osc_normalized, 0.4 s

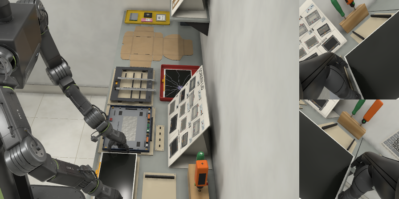R 446 -304 35, 1 5 -100, 100 0 1, 47, tips 8 -1 104, 10 80 105, 5 37 61, -8 33 54, -17 33 49. L 444 -32 35, 1 -5 -100, -100 -1 -1, 48, tips 10 2 104, 11 -80 105, 5 -37 62, -8 -34 55, -18 -33 50. Base. Camera 620 -1234 1340, -3 77 -64, 100 5 2

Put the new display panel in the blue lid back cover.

[0.036, 0.485, 0.049, 0.000, 0.000, 0.000, -0.16, 0.000, 0.000, 0.000, 0.000, 0.000, 0.000, 0.000, 0.000, 0.007, 0.000, 0.000, 0.000, 0.000, 0.000, 0.000, 0.041, 0.484, 0.049, 0.000, 0.000, 0.000, -0.13, -0.004, -0.006, -0.001, 0.000, 0.000, 0.000, 0.000, 0.000, -0.007, 0.000, 0.000, 0.000, 0.000, 0.000, 0.000, 0.000, 0.000, 0.000]
